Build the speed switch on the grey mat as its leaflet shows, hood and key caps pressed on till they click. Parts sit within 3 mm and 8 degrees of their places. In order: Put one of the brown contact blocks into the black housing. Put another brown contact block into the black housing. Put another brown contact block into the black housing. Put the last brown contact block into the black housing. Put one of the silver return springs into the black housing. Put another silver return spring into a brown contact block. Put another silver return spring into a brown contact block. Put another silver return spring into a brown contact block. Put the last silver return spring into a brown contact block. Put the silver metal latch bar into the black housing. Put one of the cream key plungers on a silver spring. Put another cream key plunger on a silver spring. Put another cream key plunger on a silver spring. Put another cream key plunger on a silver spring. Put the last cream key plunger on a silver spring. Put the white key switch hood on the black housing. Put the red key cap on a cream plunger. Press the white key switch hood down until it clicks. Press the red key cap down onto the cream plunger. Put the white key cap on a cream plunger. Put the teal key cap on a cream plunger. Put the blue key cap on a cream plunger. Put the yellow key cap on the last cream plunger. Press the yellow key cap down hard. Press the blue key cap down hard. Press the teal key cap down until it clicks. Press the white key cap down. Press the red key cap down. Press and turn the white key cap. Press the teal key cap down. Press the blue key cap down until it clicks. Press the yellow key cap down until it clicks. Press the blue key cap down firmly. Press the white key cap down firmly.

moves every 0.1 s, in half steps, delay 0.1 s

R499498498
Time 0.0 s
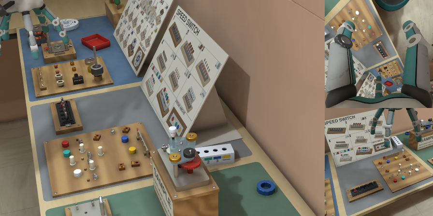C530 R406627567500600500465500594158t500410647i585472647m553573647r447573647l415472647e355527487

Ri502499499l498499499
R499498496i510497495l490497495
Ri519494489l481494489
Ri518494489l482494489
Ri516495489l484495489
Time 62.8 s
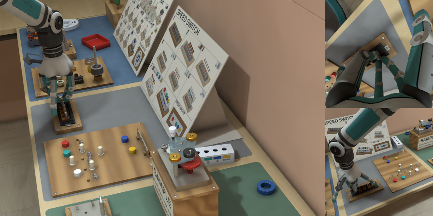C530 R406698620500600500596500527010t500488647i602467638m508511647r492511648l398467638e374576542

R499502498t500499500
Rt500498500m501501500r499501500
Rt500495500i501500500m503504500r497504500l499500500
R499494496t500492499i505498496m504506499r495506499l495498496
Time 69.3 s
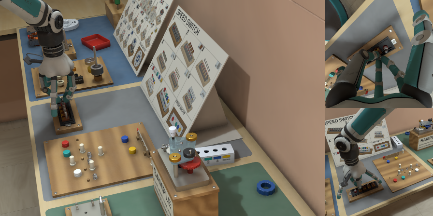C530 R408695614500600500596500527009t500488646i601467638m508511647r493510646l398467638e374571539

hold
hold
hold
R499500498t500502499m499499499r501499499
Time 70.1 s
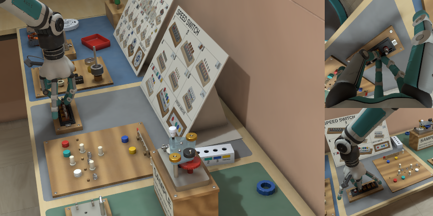C530 R408697614500600500596500527010t500488647i601467638m508511647r492511647l398467638e375572539

Rt500498500m501501500r499501500
Rt500495500i501500500m503504500r497504500l499500500
R497494499t500491500i506498496m505507500r495507500l494498496
R499484496t500492500i508497494r495507500l492498494
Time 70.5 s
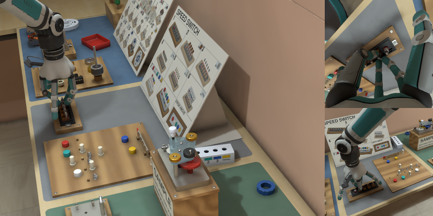C530 R408697614500600500596500527014t500485647i602467638m509513647r491512647l398467638e375572539

R501472491i508497494l495498496
R512468465i506498495l496499497
R521470436500504500500t500499500l496499496
R530480417500510500500
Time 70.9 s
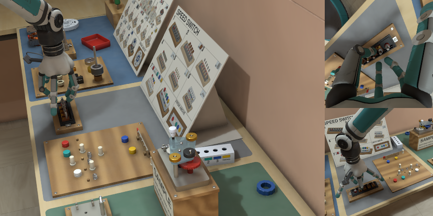C530 R410692609500600500596500527030t500477647i611464631m513519647r486519647l391465632e375565534

R534492405500516500500i501500499l496499496
R536498398500524500500
R537500393500532500500l496498496
R539502393498534501500
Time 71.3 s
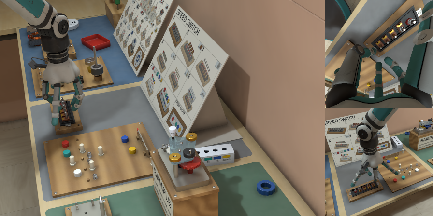C530 R417690591500600501599500515031t500477647i612464630m514519647r486519647l390465632e378557526

R539502393498534501500
R537502393500536500500l497499497
R537502393500534500500
R540502395498534501500
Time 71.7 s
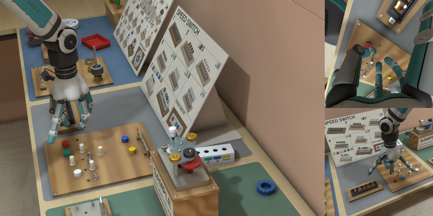C530 R426691567500600501599500488031t500477647i612464629m514519647r486519647l389464631e383551516

R540502395497534499500
R538502395499534498500
R536504396500534500500
R534506405498528501500
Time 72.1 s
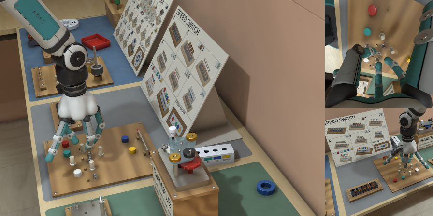C530 R435692544500600501593500462031t500477647i612464629m514519647r486519647l389464631e388547505

R529508419497520499500
R517512448499512498500
R508514474
R501510489
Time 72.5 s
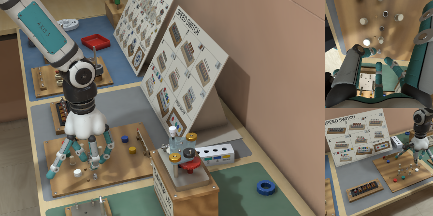C530 R441694527500600501585500447031t500477647i612464629m514519647r486519647l389464631e393546498

hold
R499498498
R499498498500502500500
hold
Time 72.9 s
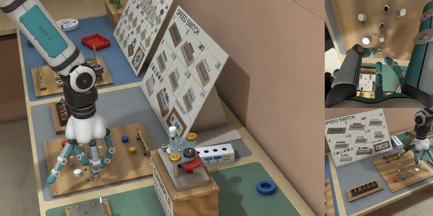C530 R441696526500600500585500447031t500477647i612464629m514519647r486519647l389464631e394547498

R499498498500500500500
R499500498t500502500m499498500r501498500l498500498
R499512498t500505500m497496500r503496500
R499524498t500505500m497496500r503496500
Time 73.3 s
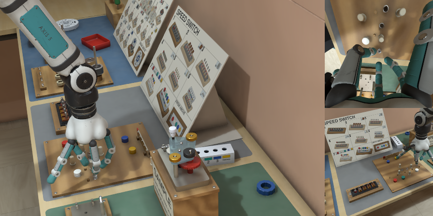C530 R441696526500600500585500447029t500478647i612464629m513518647r486518647l389464631e394547498

R500528500t500505500m497496500r503496500l498499498
R500526500t500505500m497495500r504496500
R499520498t500505500m497495500r503496500
R499512496t500505500m497495500r504495500
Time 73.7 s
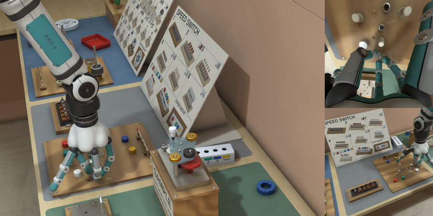C530 R441703526500600500585500447016t500484647i612464629m510513647r490514647l389464631e397551500

Rt500505500m496495500r503495500
R499500498t500505500m496495500r504495500
Rt500502498m498498498r502498498
Rt500504497i497501503m497497497r503496497l501500500
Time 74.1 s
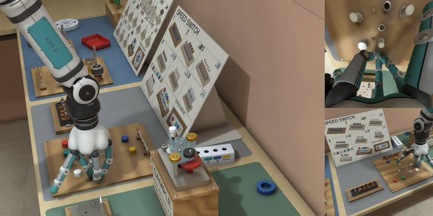C530 R442704526500600500585500447008t500488648i612464629m507509648r492510648l389464631e398552500

Ri494502505m498497497l502501502
Ri494502505r502497498l503501502
Ri495502504m498498498l502500501
R499496496i495502504l501500501
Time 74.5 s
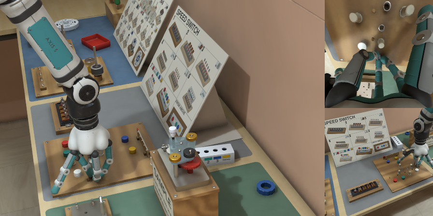C530 R442704526500600500585500447008t500488647i607465634m507509647r493510647l392465634e398552500

R499486498l505502504
R497472503
R491456518i498500501l502501501
R484448537500498500500l501500501
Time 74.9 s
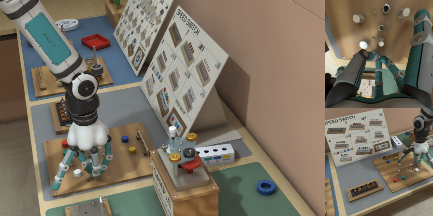C530 R441700527500600500584500447008t500488647i603467637m507509647r492510647l397467637e397550500

R475454560500492500500l501500501
R468468577500486500500
R464482589500480500500l499500499
R462490596501472502500
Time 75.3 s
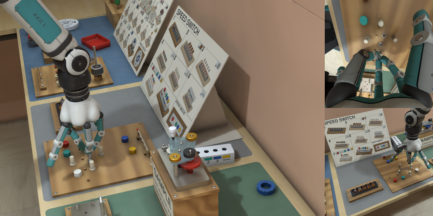C530 R435691542501600500588499453008t500488647i602467638m507509647r492510647l397467638e389546503

R460494599501466502500
R460496599500464500500m499497499l501500501
R460496599502464499500
R459494600503464501500
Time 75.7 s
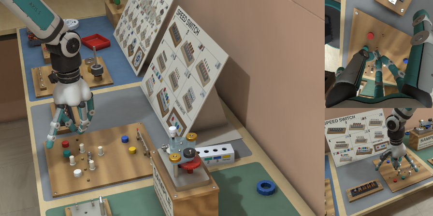C530 R427690565500600499597499478008t500488647i602467638m508509647r492510647l396466637e384549514

R459494600501464502500m498498498l498499498
R461496601502464499500
R461496601502464499500
R460496597503466501500m498498499l501500501
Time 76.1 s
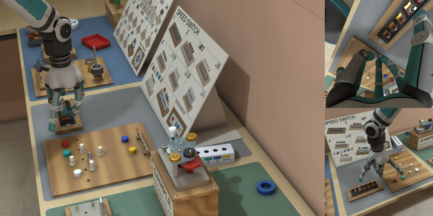C530 R418690588500600499600500506008t500488647i602467638m508509647r493510647l395466636e379555524

R463498588503472501500
R469502573500478500500
R479508547500486500500r503497498l499500499
R490514522503494501500
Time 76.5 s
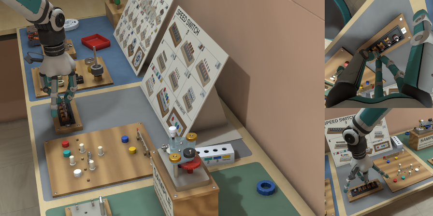C530 R410690607500600499597500526008t500488647i602467638m508510647r493510647l396466637e375564534

R497508505
hold
hold
R499498498
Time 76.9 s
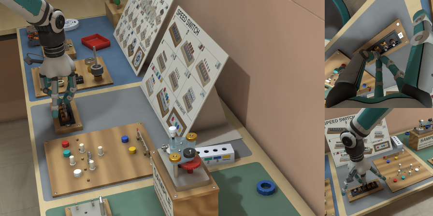C530 R410692608500600500596501527008t500488647i602467638m508510647r493510647l397467638e375566535

hold
R497500499
R496502499
R497504499
R499506496
